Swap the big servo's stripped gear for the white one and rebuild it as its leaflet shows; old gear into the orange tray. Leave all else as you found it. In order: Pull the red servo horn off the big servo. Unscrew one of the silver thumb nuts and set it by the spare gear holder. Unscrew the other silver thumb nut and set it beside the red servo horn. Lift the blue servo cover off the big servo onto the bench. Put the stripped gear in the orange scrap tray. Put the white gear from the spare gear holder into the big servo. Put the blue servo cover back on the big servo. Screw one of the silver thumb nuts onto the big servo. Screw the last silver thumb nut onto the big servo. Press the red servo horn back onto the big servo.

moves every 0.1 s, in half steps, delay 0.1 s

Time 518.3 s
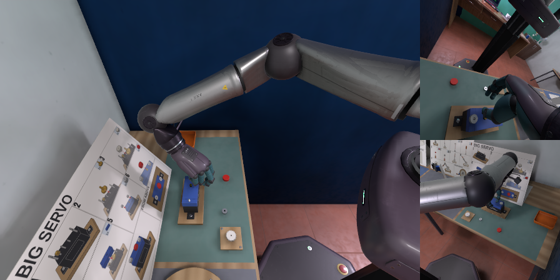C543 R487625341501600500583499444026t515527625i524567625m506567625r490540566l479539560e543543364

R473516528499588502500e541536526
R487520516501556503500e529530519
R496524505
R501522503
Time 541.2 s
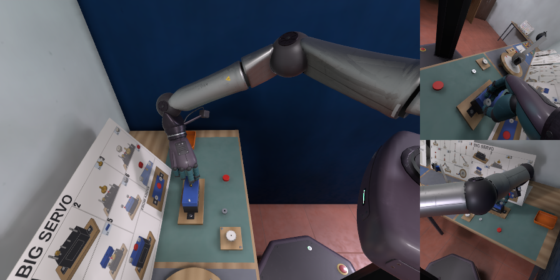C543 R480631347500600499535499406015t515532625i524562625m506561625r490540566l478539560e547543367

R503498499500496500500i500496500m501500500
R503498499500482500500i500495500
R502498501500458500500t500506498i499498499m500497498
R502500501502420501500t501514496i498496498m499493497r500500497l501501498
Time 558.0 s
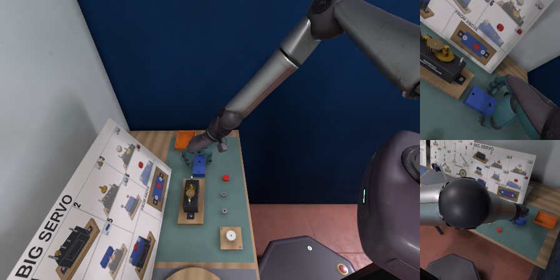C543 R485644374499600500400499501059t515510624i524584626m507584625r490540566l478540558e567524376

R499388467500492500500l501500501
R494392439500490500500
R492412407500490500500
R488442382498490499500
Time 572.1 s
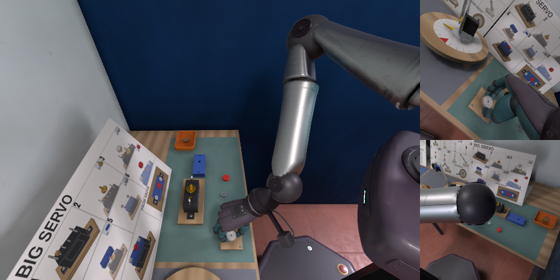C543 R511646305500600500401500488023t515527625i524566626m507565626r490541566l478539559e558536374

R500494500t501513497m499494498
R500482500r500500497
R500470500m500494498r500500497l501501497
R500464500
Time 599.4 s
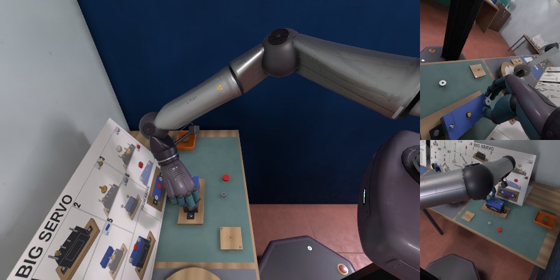C543 R480630326500600499556499417023t515527624i524565625m506566625r490540565l479539559e539539361

R503482499500398500500
R503486497500370500500
R503492497500354500500
R503494499503348499500
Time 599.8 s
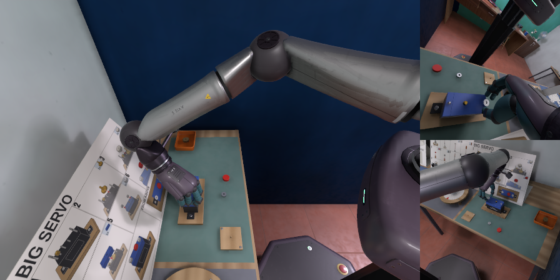C543 R480628326500600499592500461023t515527624i524565625m506566625r490540566l479539559e531538353

R503496499503346499500
R502496501503346499500
R502498501503346499500
R502498501502346501500
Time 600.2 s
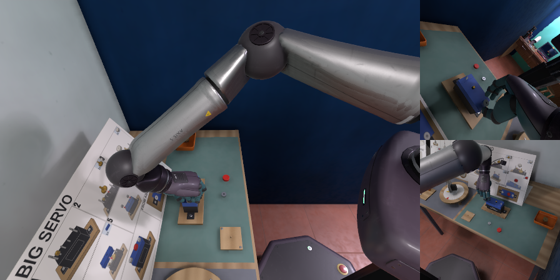C543 R480628325500600500588500547023t515527624i524565625m506566625r490540566l479539559e524532344

R503498499500348500500
R503498499500348500500e526434516
R503496499502348501500
R503496499502348501500
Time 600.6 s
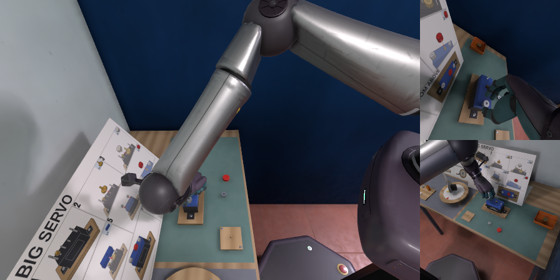C543 R479628326500600500518500598023t515527624i524565625m506566625r490540566l479539559e526521343

R505498498502348501500e556438542
R505498498500348500500
R507498499500348500500e580452558
R506498496500348500500
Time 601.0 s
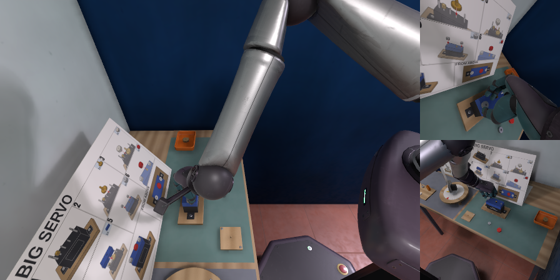C543 R479627326500600501435499576023t515527624i524565625m506566625r490540566l479539559e534510349

R508498497499348502500
R507498499497346501500
R507498503498346499500
R507498503498348499500
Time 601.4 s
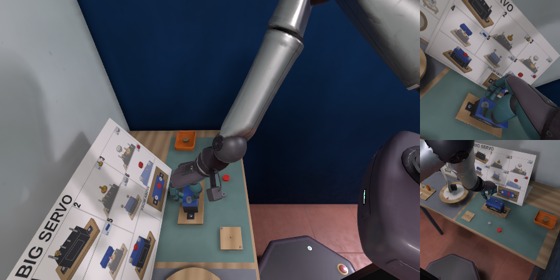C543 R479627325499600500400499497023t515527624i524565625m506566625r490540566l479539559e547504358

R507500505500348500500e528548542
R507500505498348499500e499562528
R504498506497348501500e468570508
R503498503498348499500
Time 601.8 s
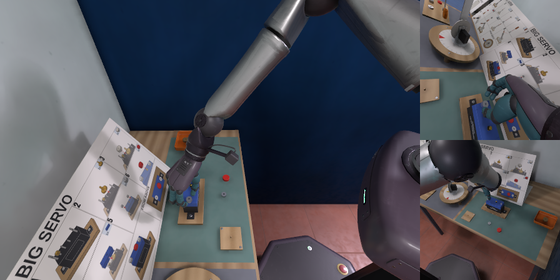C543 R480627325499600501440500420023t515527624i524565625m506566625r490540566l479539559e552510365

R501498503498348499500
R501498503499348497500
R501498503499348497500
R502500501499366497500
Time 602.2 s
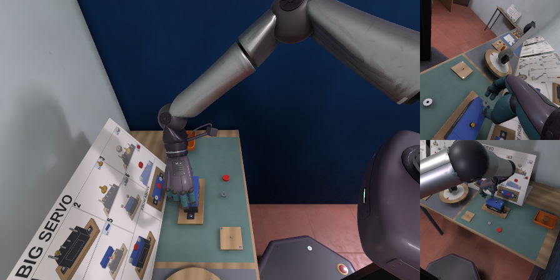C543 R480627325499600500525500403023t515527624i524565625m506566625r490540566l479539559e541521361

R501502498501394498500
R501508498501432498500
R502512501501464498500
R502514501
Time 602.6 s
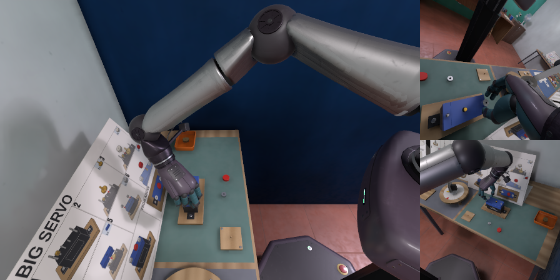C543 R480628325500600499575500434023t515527624i524565625m506566625r490540566l479539559e529527350

hold
hold
hold
hold
Rt500505500i500496500m500496500
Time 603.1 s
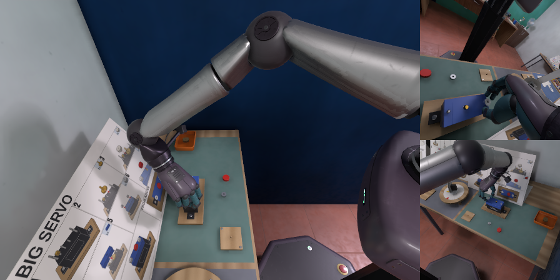C543 R480630325501600499577499436023t515527624i524565625m506566625r490540566l479539559e528529348

R504500502
Rt500505500m500496500
Rt500505500i500496500m500496500
Rt501500500i500496500m500496500
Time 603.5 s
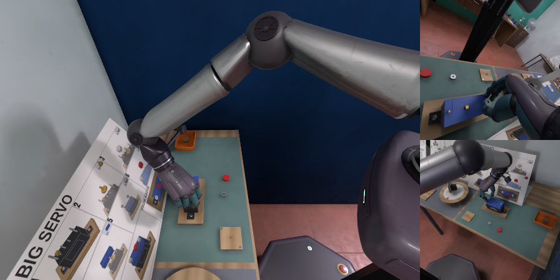C543 R480630326501600499577499436015t515532625i524562625m506561625r490540566l479539559e528529348

Rt500499499m500496500
Rm500501500
Rt501510498i499498500m500498499r500500499
Rt502518496i498495498m500494497r500500497l501500497
Rt502519494i498493497m500492496
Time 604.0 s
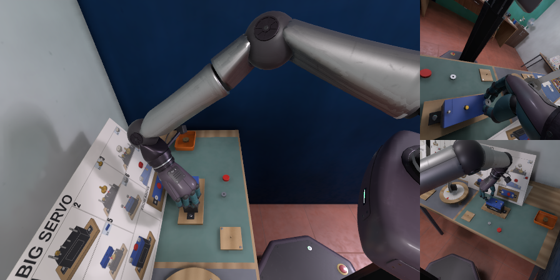C543 R480630326501600499577499436011t515533624i524559625m506560625r490540565l479539559e528529348

Rt501514496m500493497r500500497
Rr500500497l501500497
Ri499494498
Rr500500497
R503498499500510500500r500501497l500500498
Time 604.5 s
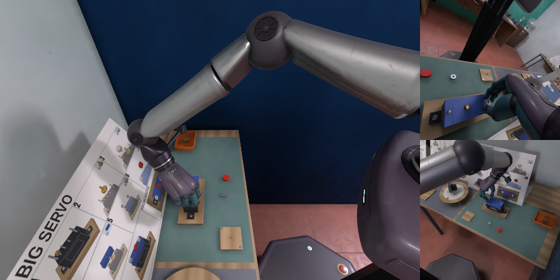C543 R480630326501600499577499436010t515534624i524558625m506559625r490540561l479539555e528529348

R503498499500528500500
R503498499500560500500
R503500499499598502500r500501498l500501498
R503498499499626502500t501515495
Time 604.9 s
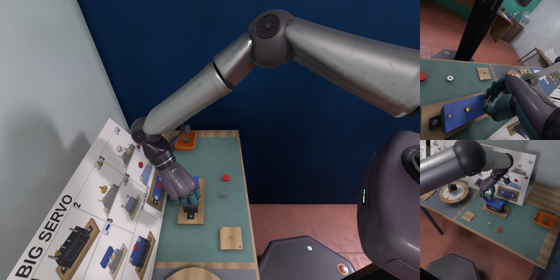C543 R480630326501600500567499426010t515534624i524558625m506559625r490541558l479539553e530528351

R503498499499640502500t500514495
R503498499500644500500t501516494r499501499l500501499
R501498498498644499500t501514495i499495498
R501498498497644501500t501516494i499494498r500501499l500501500
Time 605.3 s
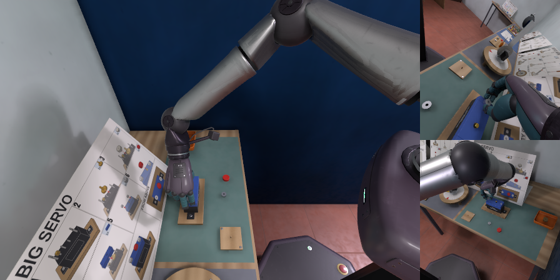C543 R480630326500600500497500400010t515534624i524558625m506559625r490542557l479540551e543521362

R500498500499644502500t502519494m499493497r500501499l500501500
R500498500501644503500t502521493i498494498m499493497
R500498500501644503500
R500498500501644503500e471468466
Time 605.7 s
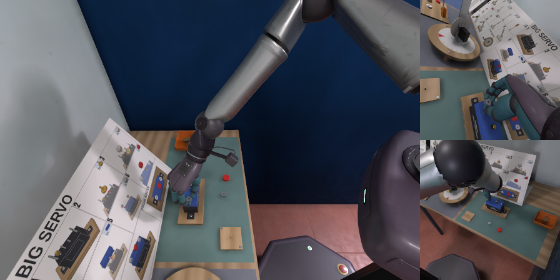C543 R480630325500600499423500436009t514534624i524557624m506558625r490543556l478542551e552512366

R497498501502644501500e451484457
R499498502503644499500
R499498502503644499500e423516445
R499498502503644499500
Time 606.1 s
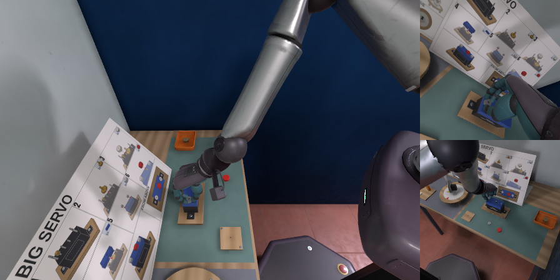C543 R480630325499600498401500516009t514534624i523558625m505558625r490543556l478542551e547508360

R499498502503644499500e422542445
R501498503503644499500
R501498503503644499500
R501498503503646497500e443566456
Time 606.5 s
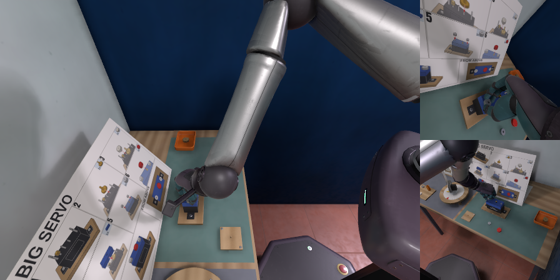C543 R480630325499600499446500584009t514534624i523558625m505558625r490543556l478542551e534513351

R501498503502646496500
R502498501501646498500
R502498501501644498500
R504498502501644498500
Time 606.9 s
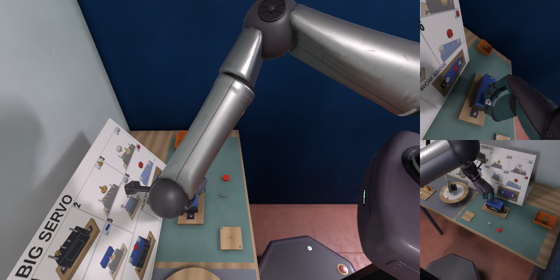C543 R480630325500600500528500596009t514534624i523558625m505558625r490543556l478542551e526524344

R504498502498644499500
R504498502498644499500
R502498501500646500500
R502498501500646500500
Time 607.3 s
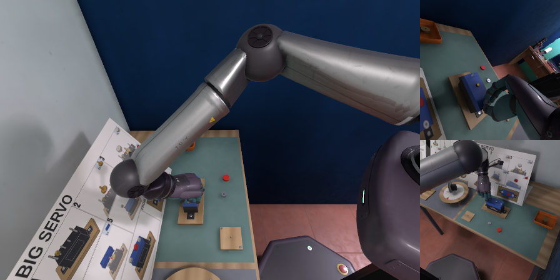C543 R480630326500600500590500543009t515534624i523558625m505558625r490543556l478542551e524534344

R503500499500646500500
R503500499497644501500
R503498499497644501500
R502498501497630501500
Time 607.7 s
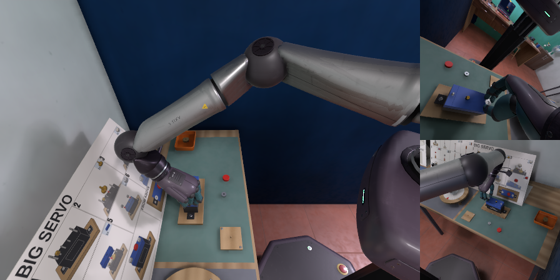C543 R480630326501600501592500461009t514534624i523558625m505558625r490543556l478542551e529540351

R501498498497606501500t502521492i499494498
R501498498499570502500
R499498497499538502500
hold
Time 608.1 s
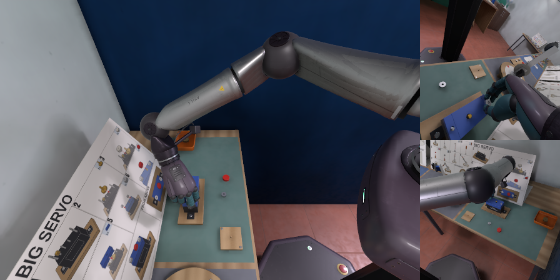C543 R480630326501600500549499413009t513534624i523557625m505558625r490543556l478542551e541541363

hold
hold
Rt502516495i499496499m500494498
Rt501505498i500499499m500498499
Rt500499500i500501500m500501500
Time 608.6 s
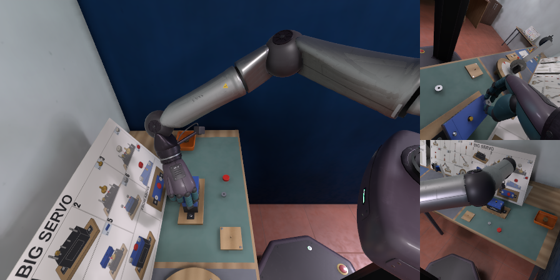C543 R480630326501600499543499410009t513534624i523558625m505559625r490543556l478542551e542541364

Rt500497500i500503500m500503500
Rt500496500i500505500m500506500
R499500502t501496499i500507500m500506500r500498504l501498504
Rt502497500m501504500r500499504l500499503
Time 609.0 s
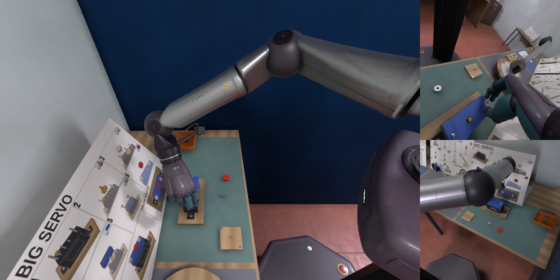C543 R480630325501600499544499410018t513529624i523561625m505563625r490543556l478542551e542541364

Rt502499500i500503501r500498507l501498506
Rl500499503
Rr500500504l500500503
R502498501500496500500r500500502l500500502
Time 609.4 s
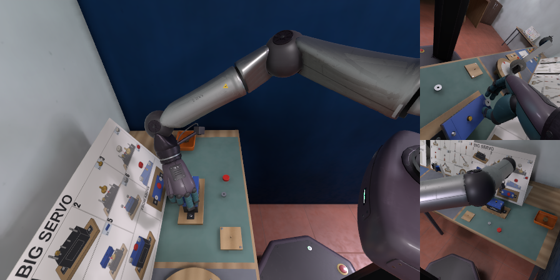C543 R480630325500600499544499410023t515527624i523566626m506566625r490540563l478539557e542541364

R502492501500480500500r500500502
R503486499500458500500
R501484498499420502500r500500502l501500501
R501484498500388500500
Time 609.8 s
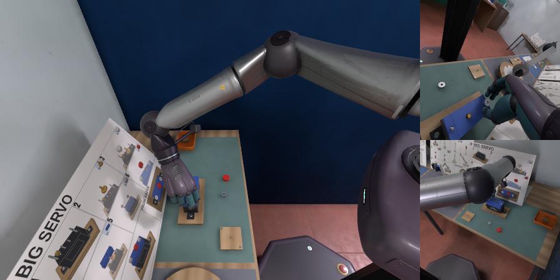C543 R480629326500600499556499417023t515527624i523565626m506566625r490541565l478539558e540541362

R501490498500366500500
R501492498502358501500l500500501
R503496499502356501500
R502496501503354499500
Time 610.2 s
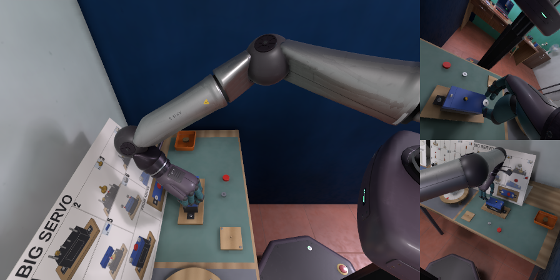C543 R480628325500600499598500479023t515527624i523565626m506566625r490541566l479539559e529539351

R502498501503354499500
R502498501503354499500
R502498501503354499500e501448492
R504498502502354501500
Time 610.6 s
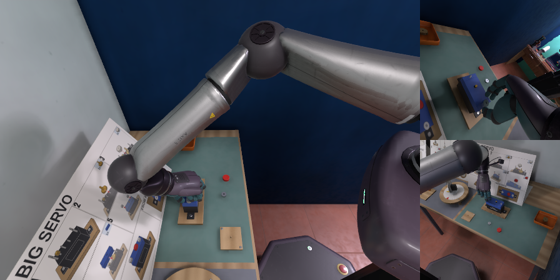C543 R480628326500600500581500559023t515527624i523565626m506566625r490541566l479539560e524532344

R503496499502356501500
R504496500500356500500
R503496497500356500500
R504498500500356500500e550438537
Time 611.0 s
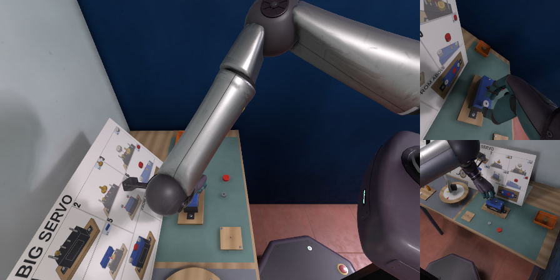C543 R480628326500600500509500600023t515527624i523565626m506566625r490541566l479539560e527522345

R504498500500356500500
R504498500500356500500
R505498498499356502500e577454555
R505498498499356502500
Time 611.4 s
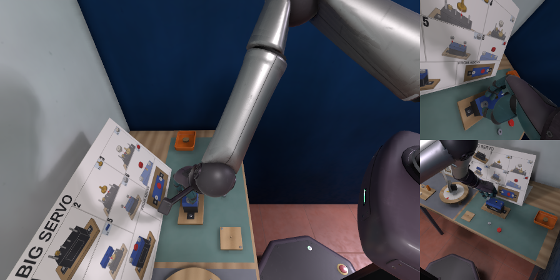C543 R479627326500600501431500572023t515527624i523565626m506566625r490541566l479539560e536511352

R504498500499356502500
R504498500499356502500
R506498502497356501500
R506500502498356499500
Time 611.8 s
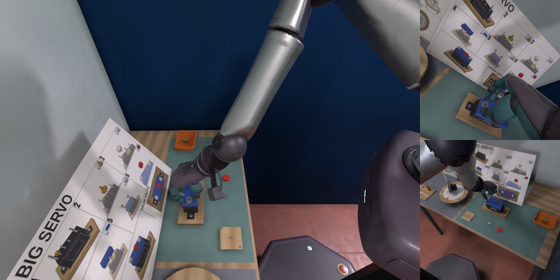C543 R479627325499600501400499496023t515527624i523565626m506566625r490541566l479539560e548505359

R505500504498356499500e520538530
R504500506498356499500e493550517
R502498505497356501500
R502496505497356501500
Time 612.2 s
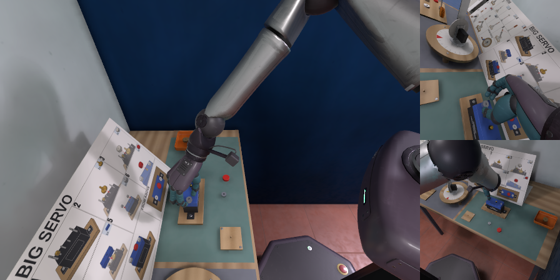C543 R480628325500600500437500422023t515527624i523565626m506566625r490541566l479539560e552509364

R501498503498356499500
R501498503499356497500
R499498502501358498500
R499498502501362498500
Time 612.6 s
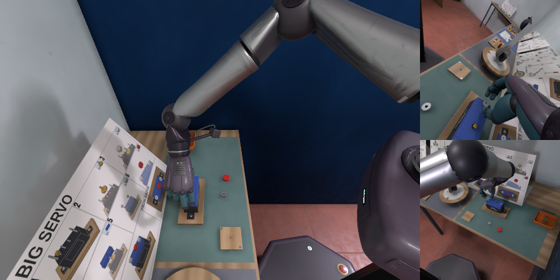C543 R480628325499600500517500401023t515527624i523565626m506566625r490541566l479539560e542520361

R498500499501384498500
R498506499499414497500
R501512498499450497500
R500514500
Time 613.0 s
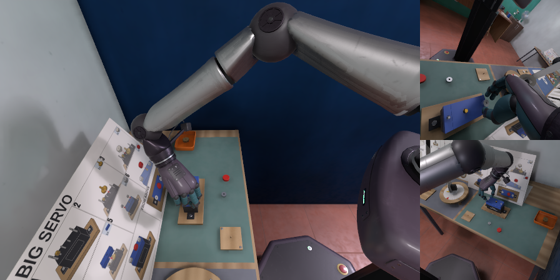C543 R480628326500600499573499432023t515527624i523565626m506566625r490541566l479539560e530526350

R503512499
hold
hold
hold
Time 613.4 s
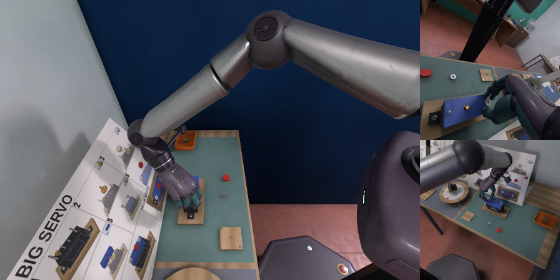C543 R480630325501600499577499436023t515527624i523565626m506566625r490541566l479539560e528529348

R502498501t500505500i500494500m500495500
hold
Ri500494500m500495500
Rt500504500i500494500m500495500
Rt500504500i500494500m500495500
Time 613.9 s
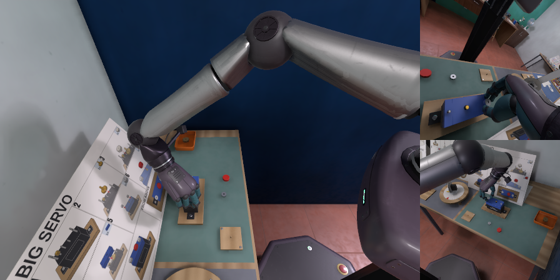C543 R480630325501600499577499436014t515532624i524560626m506561625r490541566l479539560e527529348

Rt500501500i500498499m500499500
Rt501508498i499495498m500497498r500500499l500500499
Rt501515494i498492496m500494496r500500497l500500497
Rt502520492i498489496m499491495l501500497
Rt502519493r500500497
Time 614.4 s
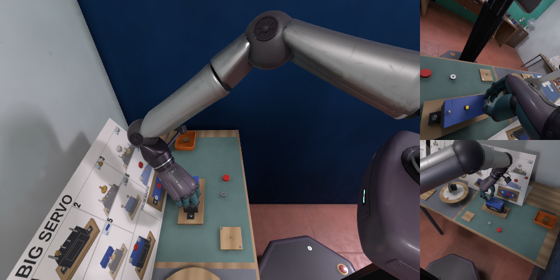C543 R480630325501600499577499436010t515533624i524558626m506559625r490541565l478539558e527529348

Rt502519493i498489496m499491496r500500497l501501498
Rl501500498
R503498499502504501500r500500497l500500498
R503498499502520501500r500500497l500500498
R503498499500542500500
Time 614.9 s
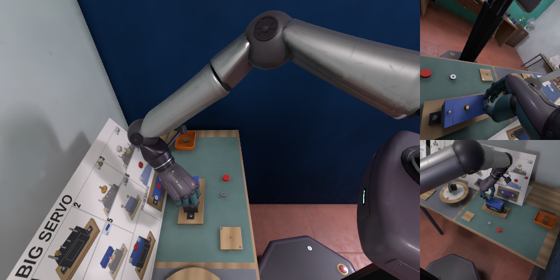C543 R480630326501600500576499435009t515534624i524557625m505558625r490540561l479540555e528529348

R502498501499580502500r500501497l500501498
R502498501499612502500
R502498501499634502500
R503498499499642502500i497489496r500501498l500501498
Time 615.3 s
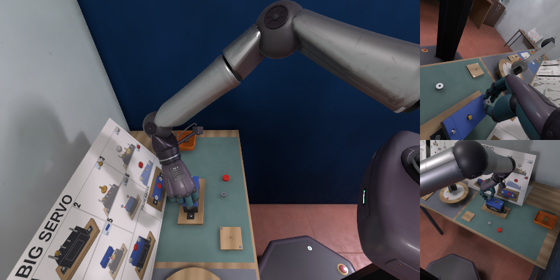C543 R480630326500600500538500407008t514534624i524557625m505558625r490541558l479541552e534526355

R501498498499646502500
R501498498497646501500t504516495i497490497m501494498
R500496500497646501500t504514496i498491497m501496498r499501499
R500496500499646502500t504517495m500495498
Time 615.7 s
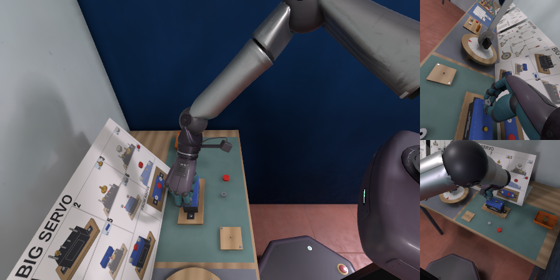C543 R480630325500600499456499410009t514533624i524557626m506557625r490542556l478542551e548517365

R503498499500644500500t503520493i498489496m500494497
R502498501500644500500t503521492e489468480
R500498500502644501500
R500498500502646501500t505521493e448504464
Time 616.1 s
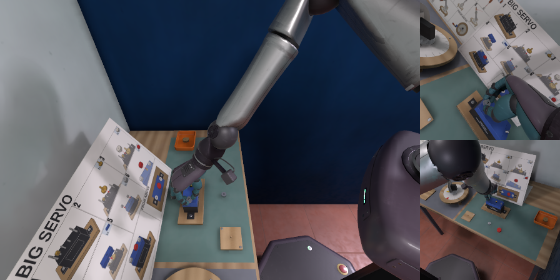C543 R480630325500600498403499474009t514533624i524556625m506557625r490543556l478542551e552509364

R500498500503644499500e432518456
R500498500503644499500
R501498498503644499500e419542446
R501498498503644499500
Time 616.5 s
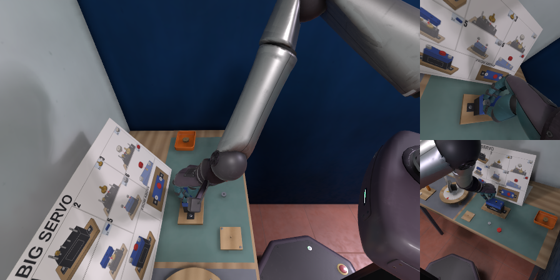C543 R480630326499600499417500556009t514533624i524556626m507557624r490543556l478542551e543511358

R501498498503644499500
R500498500501644498500e437568453
R500498500501646498500
R500498500501646498500
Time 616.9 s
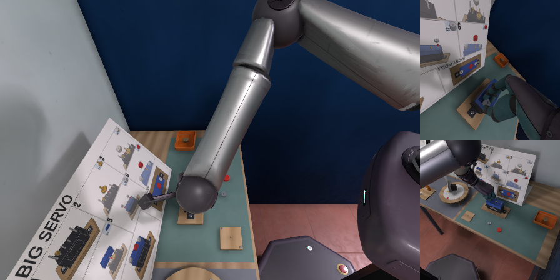C543 R480630326499600500487500599009t514533624i524556626m507557625r490543556l478542551e531519350

R500498500501646498500
R500498500500646500500t506522492i497490496
R500498500500646500500
R500498500500646500500
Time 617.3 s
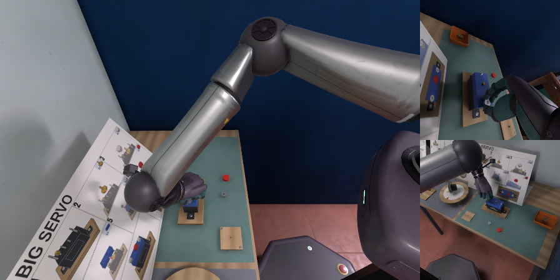C543 R480630325500600501566499575009t515533624i524556626m507557625r490543556l478542551e525531345

R500498500498644499500
R499498502497644501500
R499498502499646502500e535546545
R499498502499646502500
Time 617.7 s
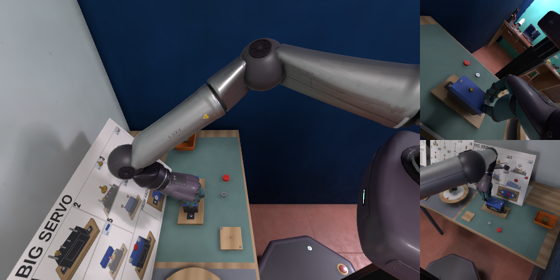C543 R480630325501600500600499500009t516533624i524557626m507557625r490543556l478542551e526540347

R501500503500646500500
R501498503497642501500
R501498503497620501500
R501498503497590501500
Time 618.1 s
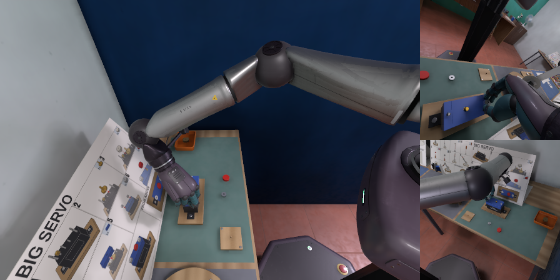C543 R480630325501600500567500426009t514533624i524556626m507558625r490543556l478542551e536544358

R500498500499554502500
hold
R498498499
hold
